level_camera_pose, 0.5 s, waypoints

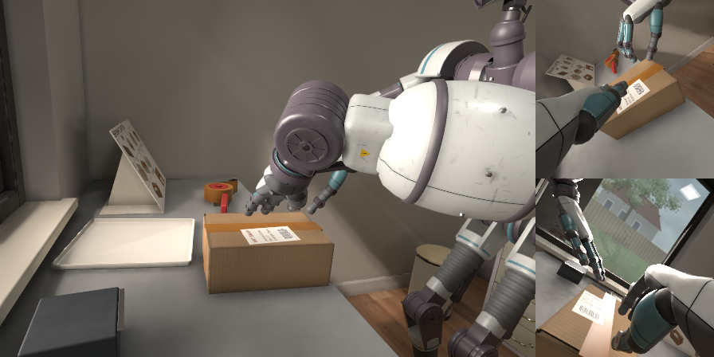R 101 231 735, -52 84 -13, -82 -54 -20, 32, tips 20 23 156, 30 76 154, 6 76 154. L 31 251 503, -5 100 -1, 30 0 -95, 35, tips 72 -128 92, 38 -178 119, 5 -188 127. Base. Camera 1177, 2 25 97, 100 -7 0
R525558434448584487418446480032t500500500i500500500m500500500 L508563376495600499530500405035t500500500i500500500m500500500 B500500500

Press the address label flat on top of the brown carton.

R525556434448584488418446480017t501516498 L508562376494600499530500405035t499499500i500501501m500500499
